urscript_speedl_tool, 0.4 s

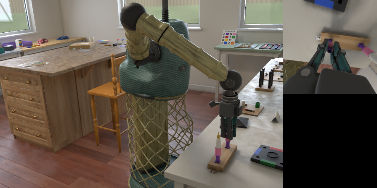R 340 564 1108, 1 100 0, -67 0 -75, 18. Base. Camera 655, -2 32 95, 100 5 0

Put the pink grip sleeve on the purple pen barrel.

speedl(in_tool([0.003, -0.002, 0.000, 0.00, 0.00, -0.01]), a=5)
rq_move(188)
set_base([0.000, 0.000, 0.000])
